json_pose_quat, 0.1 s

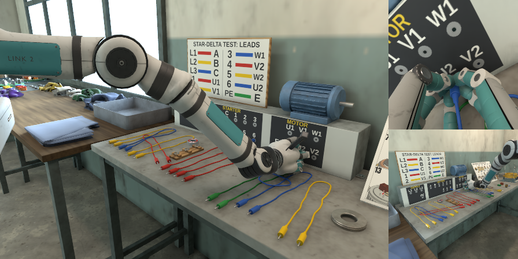R 943 -43 45, 93 32 -20, -19 -5 -98, 7, tips 0 -9 140, 10 -2 145, 7 11 144, -11 6 142, -9 -5 146. Camera 291 -667 403, 40 86 -31, 91 -42 -1
{"arm": {"position": [0.943, -0.043, 0.045], "rotation": [0.519, -0.628, 0.451, -0.364], "gripper": 0.007, "thumb": [0.000, -0.009, 0.140], "index": [0.010, -0.002, 0.145], "middle": [0.007, 0.011, 0.144], "ring": [-0.011, 0.006, 0.142], "little": [-0.009, -0.005, 0.146]}}

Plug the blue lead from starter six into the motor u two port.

{"arm": {"position": [0.944, -0.042, 0.042], "thumb": [0.000, 0.004, 0.132], "index": [-0.021, 0.007, 0.119], "middle": [-0.009, -0.012, 0.122], "ring": [0.008, -0.012, 0.122], "little": [0.024, 0.008, 0.117]}}
